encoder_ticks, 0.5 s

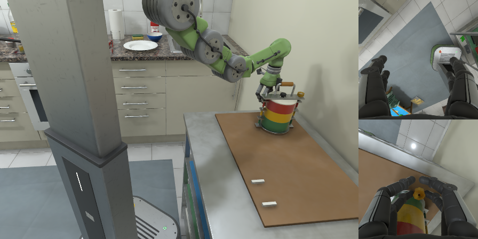R joints 20 45 -2 57 137 123 143, 612 -392 82, 0 0 -100, 90 -44 0, 6, tips 19 -13 144, 18 9 143, -18 20 146, -18 -17 147. L joints 49 -28 87 58 73 -162 114, 325 477 195, 0 0 -100, 0 -100 0, 126, tips 18 74 147, 18 -74 147, -18 -74 147, -18 74 147. Torso joints 812. Base. Camera -460 -579 629, 70 44 -56, 55 -83 3
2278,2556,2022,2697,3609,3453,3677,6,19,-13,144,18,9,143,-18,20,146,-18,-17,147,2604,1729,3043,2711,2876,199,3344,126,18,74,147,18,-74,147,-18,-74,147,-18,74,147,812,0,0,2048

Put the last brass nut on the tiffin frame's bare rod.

2259,2343,2344,2797,3252,3913,2969,10,19,-17,146,18,14,145,-18,15,145,-18,-12,145,2604,1730,3043,2711,2876,200,3344,126,18,74,147,18,-74,147,-18,-74,147,-18,74,147,812,0,0,2048
